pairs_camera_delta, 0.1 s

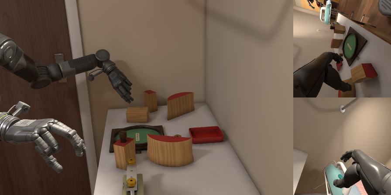R -175 135 733, 65 76 6, 68 -55 -47, 70, tips 15 4 125, 23 89 126, 6 89 125, -10 40 66, -22 39 59. L -81 -6 1526, 67 68 31, -9 -34 94, 82, tips 15 2 125, 23 -96 125, 6 -96 125, -10 -40 66, -21 -39 59. Base. Camera 653, -6 -94 -35

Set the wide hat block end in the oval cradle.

R: position x=+0 y=+0 z=+0 rotation rx=+0.1 ry=+0.0 rz=+0.0 grip=+1 thumb thumb_x=+0 thumb_y=+0 thumb_z=+0 index index_x=+0 index_y=+0 index_z=+0 middle middle_x=+0 middle_y=+0 middle_z=+0 ring ring_x=+0 ring_y=+0 ring_z=+0 little little_x=+0 little_y=+0 little_z=+0 | L: position x=+1 y=+19 z=+23 rotation rx=+5.1 ry=+4.3 rz=+0.4 grip=+1 thumb thumb_x=+0 thumb_y=+0 thumb_z=+0 index index_x=+1 index_y=+0 index_z=+0 middle middle_x=+0 middle_y=+0 middle_z=+0 ring ring_x=+0 ring_y=+0 ring_z=+0 little little_x=+1 little_y=+1 little_z=+0
